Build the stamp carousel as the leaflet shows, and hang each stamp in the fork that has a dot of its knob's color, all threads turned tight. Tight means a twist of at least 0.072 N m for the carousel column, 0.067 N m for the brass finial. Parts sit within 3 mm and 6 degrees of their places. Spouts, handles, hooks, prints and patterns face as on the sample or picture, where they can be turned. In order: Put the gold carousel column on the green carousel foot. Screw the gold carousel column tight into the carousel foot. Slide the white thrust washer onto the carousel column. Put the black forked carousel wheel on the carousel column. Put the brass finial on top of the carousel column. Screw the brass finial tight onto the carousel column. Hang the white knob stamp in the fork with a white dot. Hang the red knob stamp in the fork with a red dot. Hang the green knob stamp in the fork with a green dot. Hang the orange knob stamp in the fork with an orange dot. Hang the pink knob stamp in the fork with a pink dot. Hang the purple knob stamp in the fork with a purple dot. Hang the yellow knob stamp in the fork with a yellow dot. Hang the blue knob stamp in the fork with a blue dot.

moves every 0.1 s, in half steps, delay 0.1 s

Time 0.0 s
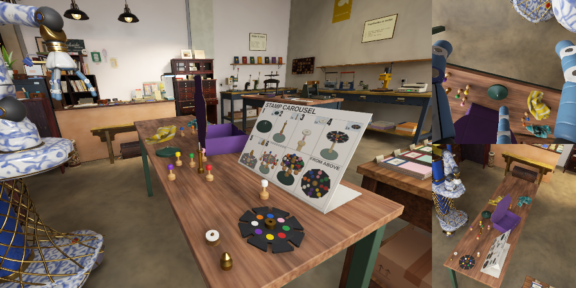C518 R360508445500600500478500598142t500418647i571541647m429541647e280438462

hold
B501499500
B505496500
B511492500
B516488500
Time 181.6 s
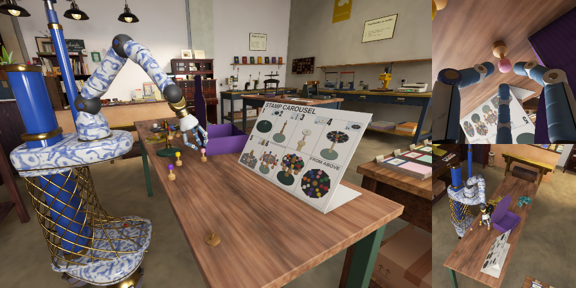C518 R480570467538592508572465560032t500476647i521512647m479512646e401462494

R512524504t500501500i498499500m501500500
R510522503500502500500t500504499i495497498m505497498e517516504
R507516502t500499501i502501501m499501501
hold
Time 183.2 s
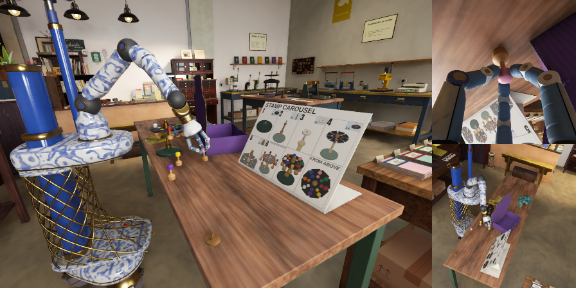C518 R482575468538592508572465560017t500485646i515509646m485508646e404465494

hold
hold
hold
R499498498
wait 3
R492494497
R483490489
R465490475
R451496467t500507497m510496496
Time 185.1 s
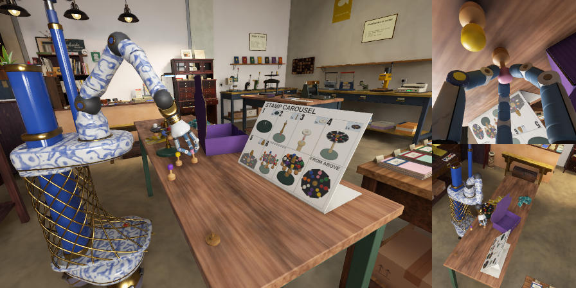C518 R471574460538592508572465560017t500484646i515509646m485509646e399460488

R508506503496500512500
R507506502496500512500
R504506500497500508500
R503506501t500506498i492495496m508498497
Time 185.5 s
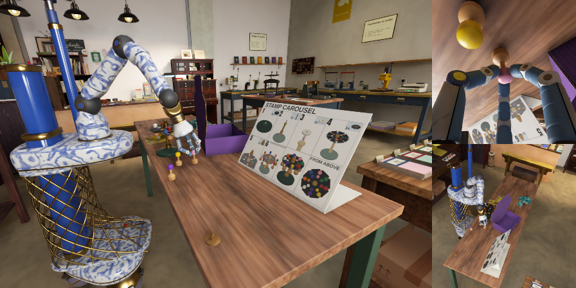C518 R472575460530595506575473561017t500484646i515509646m485509646e402463492

Rt500502499i497498499m503499499
Rt500499500i501500500m499500500
Rt500498500i501500500m499500500
Rt500498500i501501500m498501500
Rt500498500i502501500m498501500
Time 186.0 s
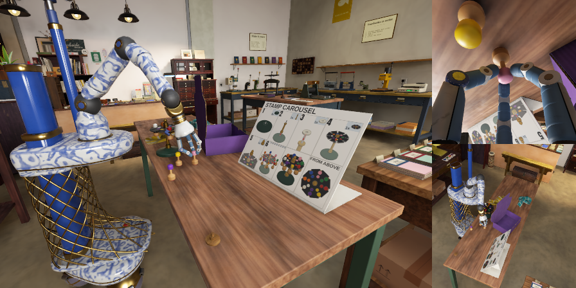C518 R472575460530595505575473561021t500482646i517510647m484510646e402463493

Rt500494500i505503500m495503500
Rt500494500
Rt500495500
hold
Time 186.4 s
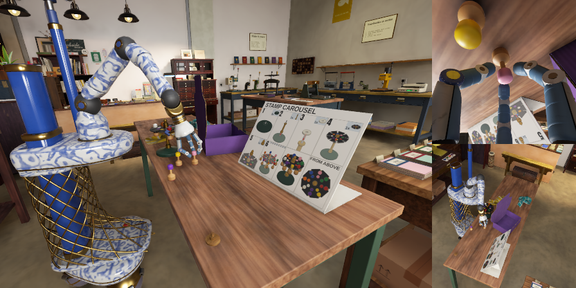C518 R472576460530595505575473561032t500476646i521512647m479512646e402463493

hold
hold
R500498500500500506500
R503498501499500513500
R505496502497500520500
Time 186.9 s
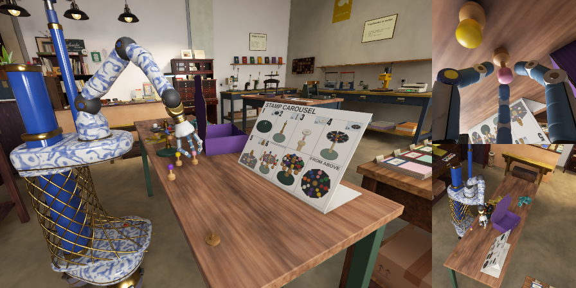C518 R472575460526597505576477561034t500475646i521513647m479512646e404465494

R507496502496500523500
R506496500495500526500
R504496500495500526500
R505496502495500521500
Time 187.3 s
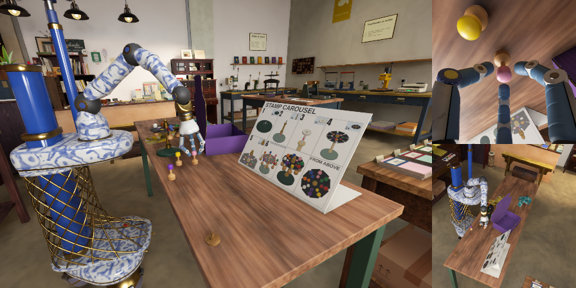C518 R473574460508600501579493561034t500475646i521513647m479512646e409471499

R505496502496500517500
R502498499497500510500
hold
hold
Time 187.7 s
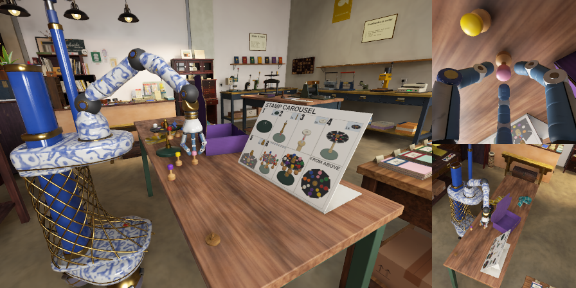C518 R473574460500600499579500561034t500475646i521513647m479512646e412474500

Rt500503500i497498500m502499500
Rt500505500i495497500m504498500
hold
Rt500505500i495497500m504498500
Rt500505500i495497500m504498500
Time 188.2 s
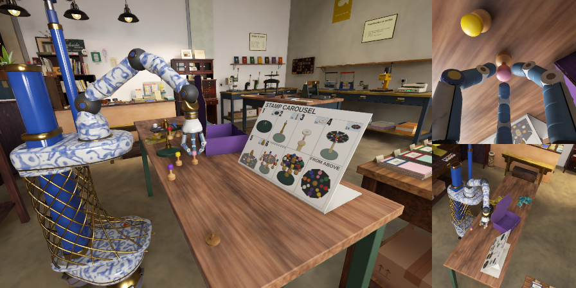C518 R473574460500600499579500561025t500480646i517510647m482511646e412474500

Rt500505500i495497500m504498500
Rt500505500i495497499m504497500
Rt500502499i497498498m502499499
Rt500504498i493496496m506496497
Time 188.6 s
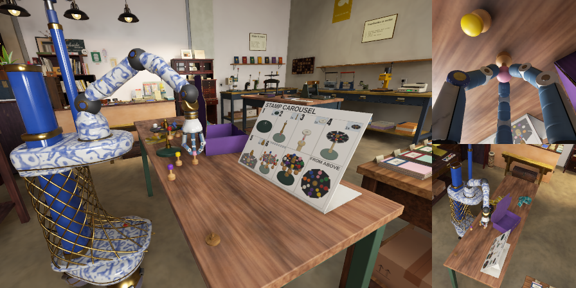C518 R473574460501600499579500561018t500484647i514508648m484509647e412474500

Rt500508495i489493493m510494494
Ri488493493m511494494
Rt500508496i489494494
hold
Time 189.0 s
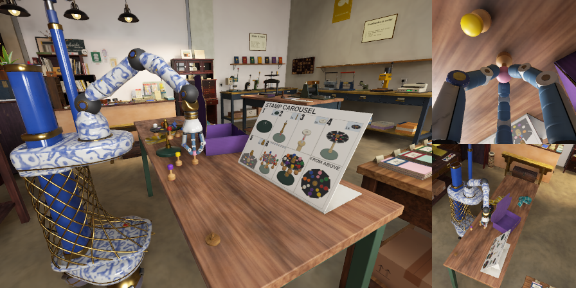C518 R473574460500600499579500561016t500484646i513507646m485509646e412474500

Rm510494495
hold
R500496500
R499484503
R496468506500502500500e492488512
R486444520501510502500
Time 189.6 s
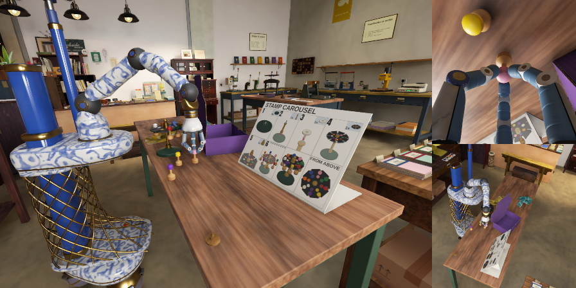C518 R473571461501600499579500561016t500484646i513507646m485509646e411473501

R478424538501518502500
R470410555500526500500
R464406567500530500500
R466406578501532502500
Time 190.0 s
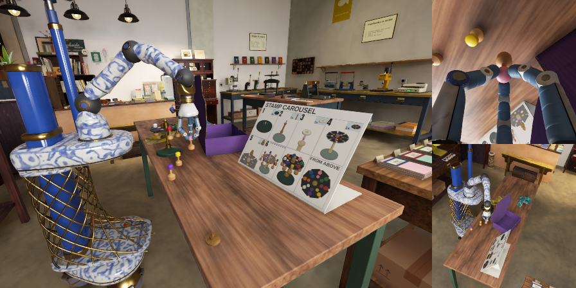C518 R467553471501600499588499547016t500484646i513508646m485509646e400462509

R470410582501532502500
R474418589501530502500e442466544
R482428599501528502500
R490458607501526502500
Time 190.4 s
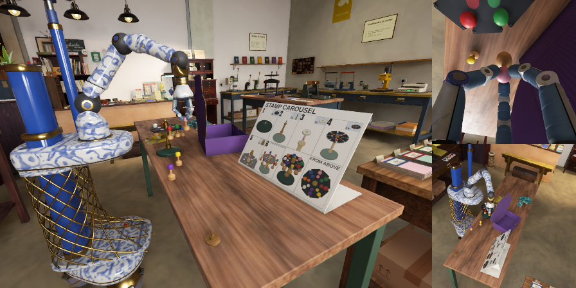C518 R461536490501600500596499526016t500484646i513508646m485509646e387454517

R496494607501522502500
R501536598501514502500
R504564582501508502500
R496566551
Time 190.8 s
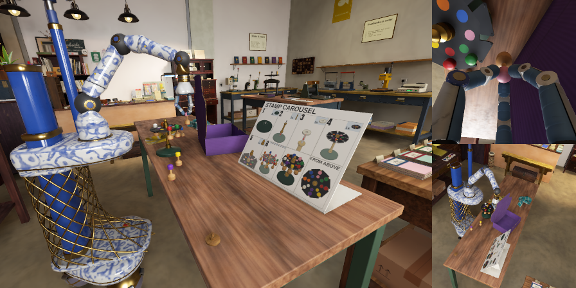C518 R461541510500600499599501515016t500484646i513508646m485509646e385455526

R486552525e498508522
R475532503
R474516493
R482504492
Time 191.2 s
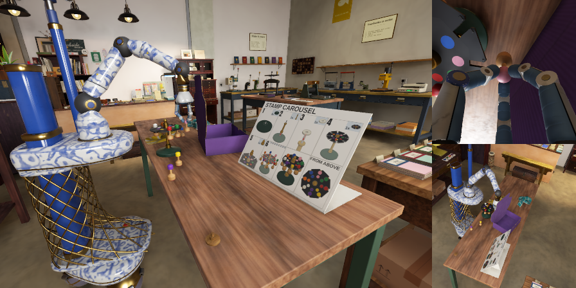C518 R457549512500600500599501515016t500484646i513508646m485509646e384455528

hold
hold
R499500498
hold
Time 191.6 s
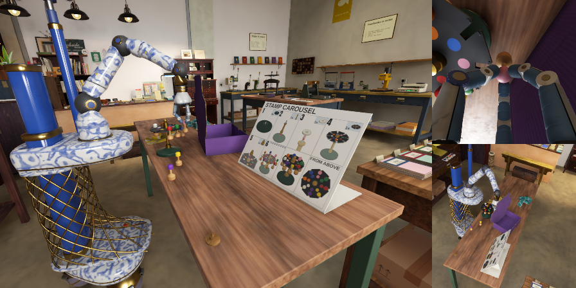C518 R456549512500600500599500515016t500484646i513508646m485509646e383455528

R492500495
R481500490
R475498486
R473498485
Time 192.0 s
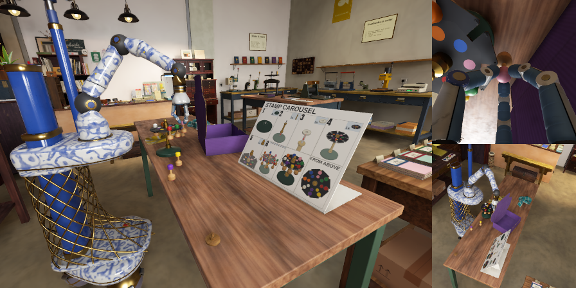C518 R453549510500600500599500515016t500484646i513508646m485509646e381453526

R473500487
R474502489
R482504492
R489508494t500506497i492496496m508496496
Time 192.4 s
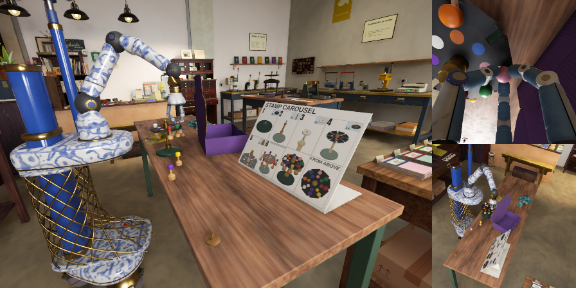C518 R448550508500600500599500515016t500484646i513508646m485509646e378451524

Rt500502499i497498499m503498499
Rt500499500i501500500m499500500
Rt500499500i501501500m499501500
Rt500498500i501501500m498501500
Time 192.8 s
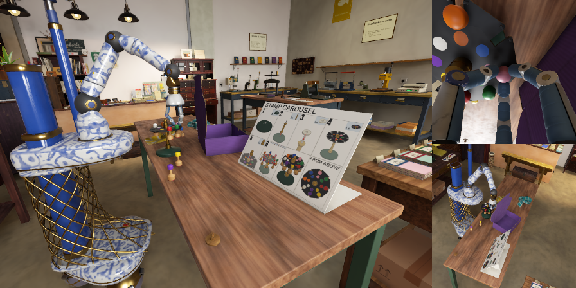C518 R447551507500600500599500515019t500483646i515508647m484509646e378451524

Rt500498500i502501500m498501500
Rt500497500i503502500m497502500
Rt500497500i504502500m498501500
Ri503502500
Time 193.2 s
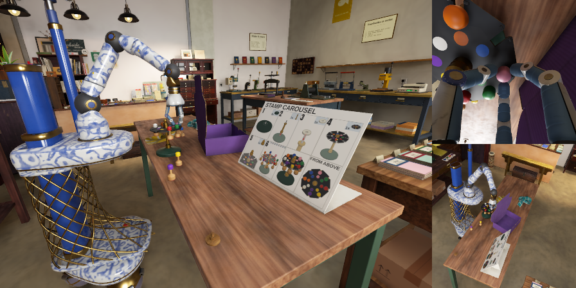C518 R447551507500600500599500515025t500480646i517510647m481511646e378451524

Rt500498500
hold
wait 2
R500482500
R500466496t500498500i502501500m498501500
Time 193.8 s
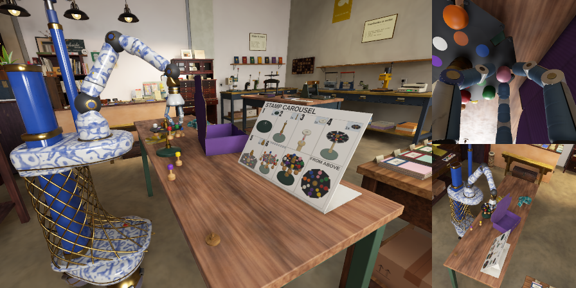C518 R447551507499600500599501515028t500478646i519511647m481511646e377450524

R503458480
R508462459500502500500
R510474425500504500500
R512488397e527506475
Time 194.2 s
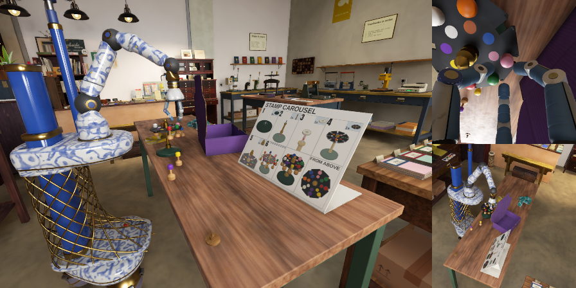C518 R448543501500600500599500514032t500476646i521512647m479512646e377449520

R513502377500506500500e541514473
R511516372500508500500e552520467
R506528371497508499500
R504538370497508499500
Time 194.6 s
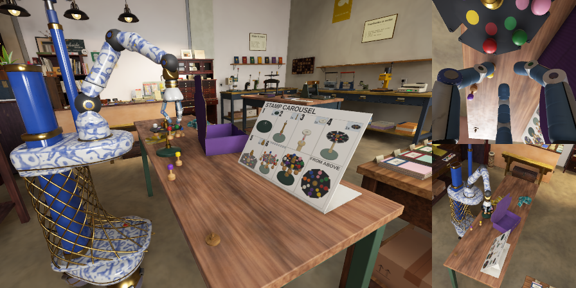C518 R451544476499600500600500510032t500476646i521512647m479512646e387452513

R504544372499508498500
R505548374500508500500
R504548376498506501500e560548438
R504548376497506499500e556552434
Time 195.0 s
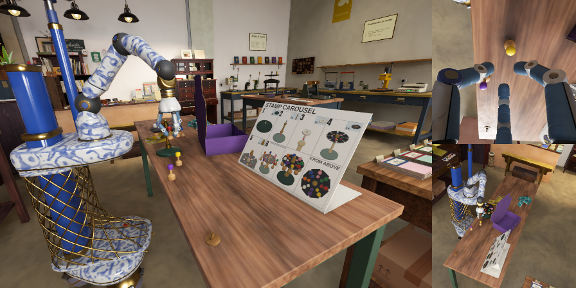C518 R452553450499600500600501504032t500476646i521512647m479512646e400461500

R505546385499506498500e548552430
R504544398499506498500
R503542435
R503536469
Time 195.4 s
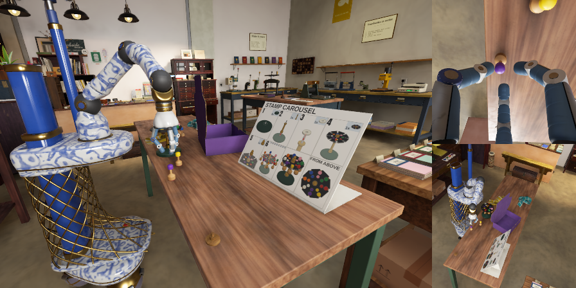C518 R452563427499600500600501500032t500476646i521512647m479512647e408471486

R503522490
hold
hold
hold
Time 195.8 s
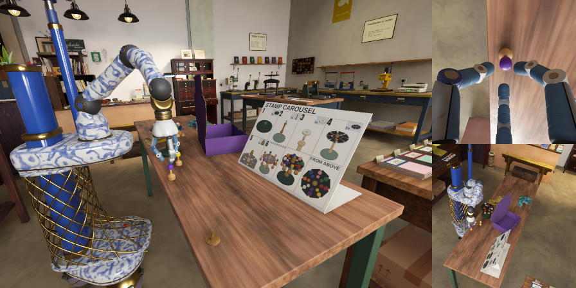C518 R453567424500600500600500500032t500476646i521512647m479512647e409472485

R501506502
R503516503t500502500i498499500m502499500
R503524503t500503499i496497498m504498498
R503528501t500502500i498499500m502499500
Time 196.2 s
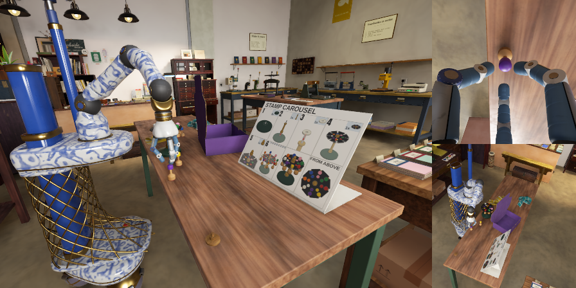C518 R453569425500600500600500500031t500477646i520512647m480512646e410474485

R500526500t500502500i497498499m503499499
R500520500t500504499i494497498m506497498
R498512501t500500501i501501501m499500501
Ri502502501
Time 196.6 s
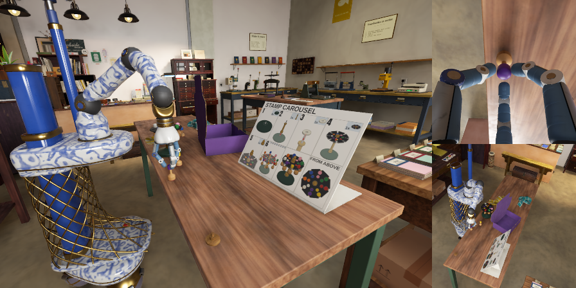C518 R454574425500600500600500500021t500480646i515509645m485509645e411475484

R500500500t500498501
Rt500503500i498499500m501499500
Rt500506500i496497500m504498500
hold
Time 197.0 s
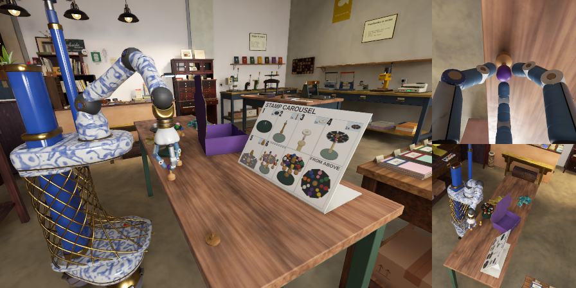C518 R454574425500600500600500500024t500480647i517510647m482510646e411476484

Rt500506500i496497500m504498500
Rt500502499i499499499m501500499
Rt500504497i495497497m505497497
Rt500507496i491495495m509494495
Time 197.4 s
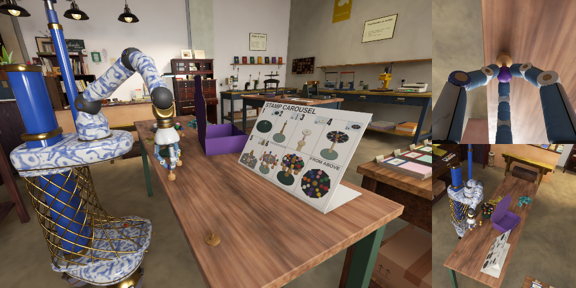C518 R453574425500600500600500500018t500484647i515509647m484509647e411475484

Rt500509496i489493494m511493494
hold
Ri490494495
Rm510494495
